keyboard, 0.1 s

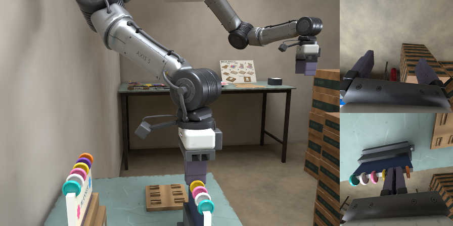R 48 241 532, 0 100 0, -10 0 99, 4. L 537 85 1172, 0 100 0, 8 0 100, 94. Base. Camera 387, 0 21 98, 100 1 0

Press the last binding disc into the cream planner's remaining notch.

R> f1 x4
